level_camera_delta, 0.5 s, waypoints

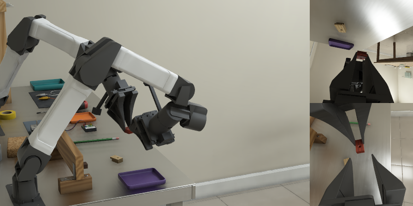R -49 487 1447, -45 64 62, 80 -2 60, 44. L -87 506 1494, 45 70 -55, 79 -4 61, 19. Camera 593, 0 28 96, 100 0 0

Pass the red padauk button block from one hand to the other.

R481525524500500498490 L500500500500500500490
